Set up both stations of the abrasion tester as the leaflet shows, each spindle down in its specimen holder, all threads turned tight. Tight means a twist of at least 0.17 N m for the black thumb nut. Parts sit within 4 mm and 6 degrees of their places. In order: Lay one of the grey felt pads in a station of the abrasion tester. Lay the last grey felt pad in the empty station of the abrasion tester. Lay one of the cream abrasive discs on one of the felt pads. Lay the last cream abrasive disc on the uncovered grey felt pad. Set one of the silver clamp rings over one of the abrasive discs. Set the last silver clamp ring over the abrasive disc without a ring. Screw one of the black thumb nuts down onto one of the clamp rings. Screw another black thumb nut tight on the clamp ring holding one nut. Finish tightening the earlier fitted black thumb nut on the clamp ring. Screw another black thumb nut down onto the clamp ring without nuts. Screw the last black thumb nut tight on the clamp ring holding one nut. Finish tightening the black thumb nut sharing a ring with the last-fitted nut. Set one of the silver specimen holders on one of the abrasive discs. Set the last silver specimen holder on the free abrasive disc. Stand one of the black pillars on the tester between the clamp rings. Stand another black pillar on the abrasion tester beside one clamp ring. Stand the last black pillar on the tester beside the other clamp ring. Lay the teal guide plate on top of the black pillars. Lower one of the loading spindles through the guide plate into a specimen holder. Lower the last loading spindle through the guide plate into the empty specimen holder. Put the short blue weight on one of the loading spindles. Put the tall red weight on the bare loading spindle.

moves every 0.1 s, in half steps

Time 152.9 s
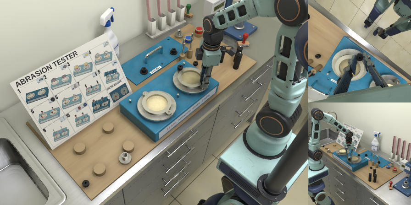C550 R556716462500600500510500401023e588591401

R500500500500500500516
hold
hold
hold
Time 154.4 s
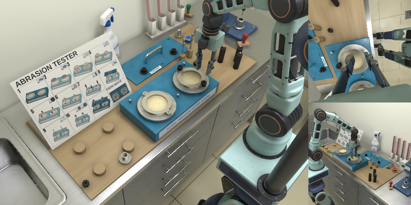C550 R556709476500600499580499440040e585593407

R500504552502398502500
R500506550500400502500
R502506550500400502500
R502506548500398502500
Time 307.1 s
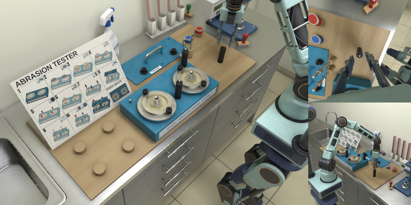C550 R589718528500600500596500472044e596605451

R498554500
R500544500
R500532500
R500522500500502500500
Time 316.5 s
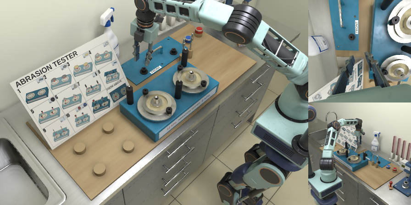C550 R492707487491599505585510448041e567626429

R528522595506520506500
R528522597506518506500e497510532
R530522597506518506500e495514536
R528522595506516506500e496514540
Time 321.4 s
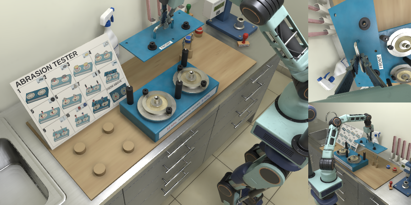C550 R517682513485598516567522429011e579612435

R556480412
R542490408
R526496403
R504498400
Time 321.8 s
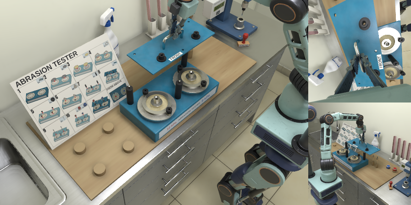C550 R524682493485598516567521429011e593601421

R488500397
R480500397e524494453
R482502397e522496455
R486506405500500500500e520496463
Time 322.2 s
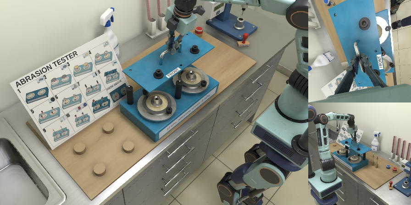C550 R520684471486598515567521429011e600599410

R489512419e515498471
R492518452e505502482
R497520480e496502494
R500510496e496502500
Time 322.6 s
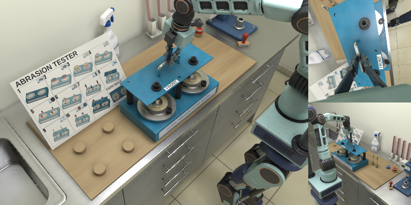C550 R519689462486598515567521429011e601599406

Re500500502
hold
R502492500
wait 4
R504496498
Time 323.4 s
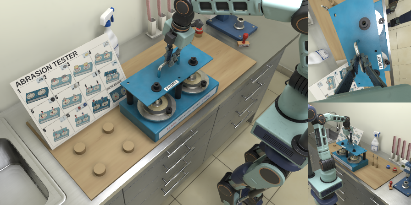C550 R519689462486598515567521429011e601600406

R506498498
R506502498
R502506498
R502508498
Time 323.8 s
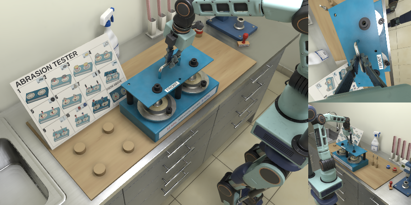C550 R519691462486598515567521429011e601600406

R502508500
hold
hold
hold
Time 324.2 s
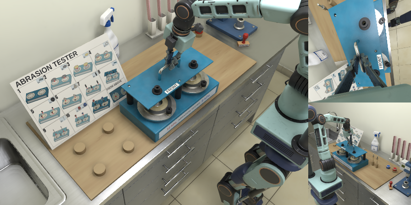C550 R520693462486598515567521429011e600600406

hold
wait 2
R502498498
R502504498
hold
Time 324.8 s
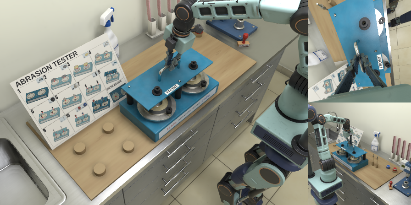C550 R519694462486598515567521429011e600600405

R500496500
hold
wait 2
R502500500500500500527
hold
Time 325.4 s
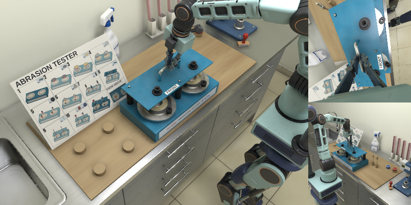C550 R519694462485598515567521429013e600600406

hold
hold
hold
hold
hold
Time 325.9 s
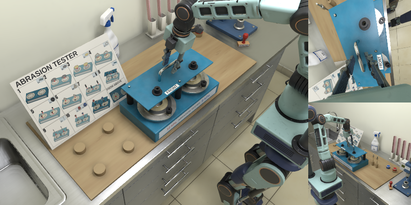C550 R520694462485598515567521429038e600600406

hold
R500478500
R500450502
R505426512500500498500
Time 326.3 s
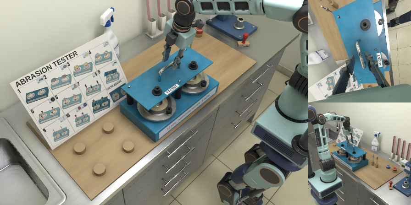C550 R520687462486598515567521429038e602599406

R513420531498500498500
R524452559496500496500
R534492586494500496500
R538518596494500494500
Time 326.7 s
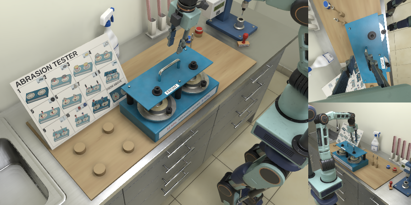C550 R526680476488599512568517428038e602598412

R542524598494500494500
R540526596494500494500
R540526594494500496500
R540526596494500496500e458524550
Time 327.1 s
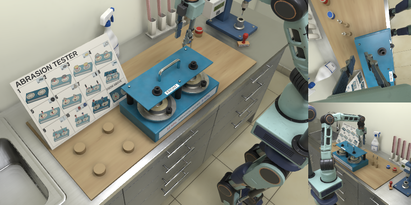C550 R535685497493599507569510428038e594601423

R542524596494500494497
R540524596494500494500
R540526596494500494500
R540526596496500496500
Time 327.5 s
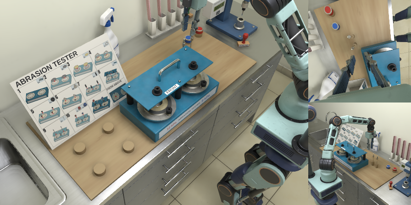C550 R543691518498600502569503428035e585608437

R540526594496500496500
R537528584
R531532571498500498500
R518532543
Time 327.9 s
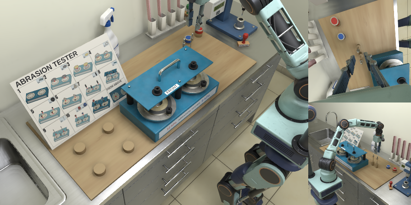C550 R551697535500600499569500428035e582616453

R505530516
R500518500
hold
hold
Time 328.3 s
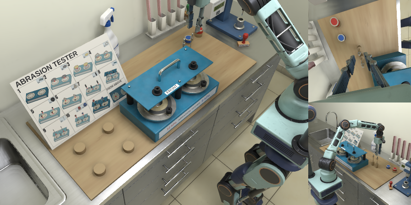C550 R551700536500600500569500428035e581617455

hold
hold
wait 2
R498516500
R498536500e484514499
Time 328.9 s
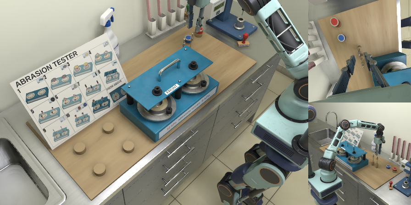C550 R551701536500600500569500428035e581618455

R498554500500502500500
R498560500
R500550500
R500536500
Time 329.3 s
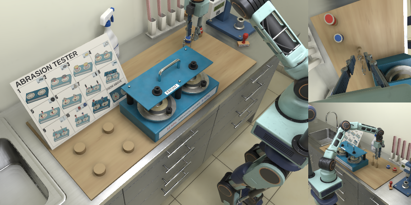C550 R551713536500600500568500427035e577621455

R500522500
R500516500
hold
hold
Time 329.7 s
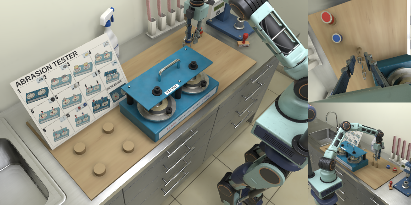C550 R551717536500600500569500427035e576622456

R500500500
hold
R500500500500500500465
hold
hold
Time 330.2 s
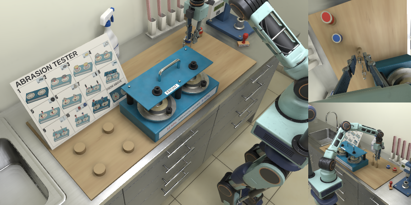C550 R551717536500600500569500427022e576622456

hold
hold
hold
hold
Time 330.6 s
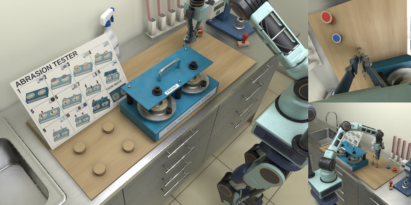C550 R551717536500600500569500427014e576622456

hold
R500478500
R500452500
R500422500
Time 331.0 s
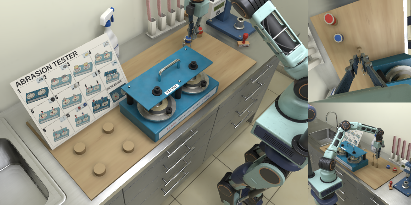C550 R551710536500600500569500427015e578621455

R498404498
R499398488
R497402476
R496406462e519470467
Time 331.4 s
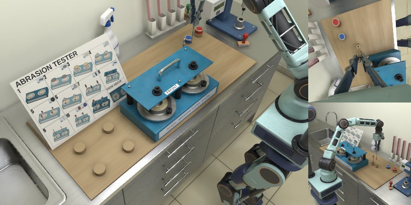C550 R550688533499600500568501427015e583614452

R494414446
R493426428
R494440416
R492452408
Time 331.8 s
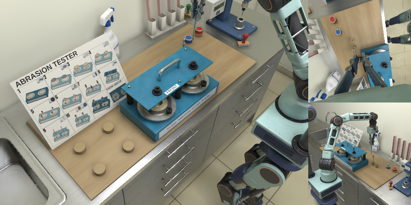C550 R549673516499600501568501427015e589606440

R490462403
R488472399
R490476400
R490478400
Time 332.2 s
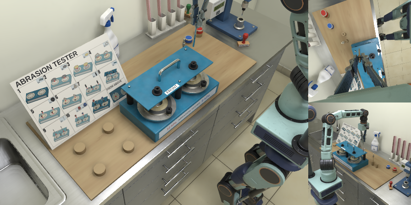C550 R546667494499600501568501427015e600598427

R490478400498500498500e552478460
R490486405e547482468
R491496418e545486480
R496510450e528492489
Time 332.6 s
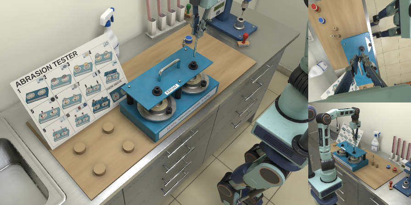C550 R545665475500600500569500427015e612593420

R499520478500500500500
R498516496
hold
R500500500
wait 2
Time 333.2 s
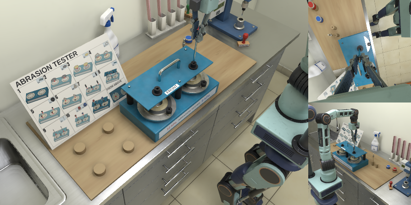C550 R544668474500600500569500427015e613593420

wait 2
R502502496
R502504492
R500510494
R500514498
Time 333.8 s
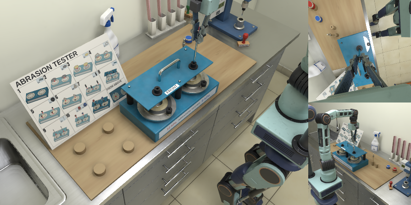C550 R545669473500600500569500427015e614592420

R500516500
R500514500
hold
hold
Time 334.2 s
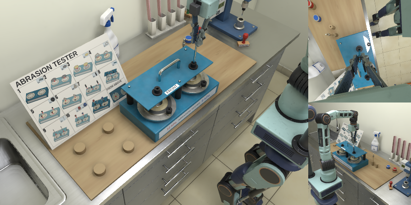C550 R545672473500600500569500427015e614593419

hold
R500512500
R500524500
R500530502
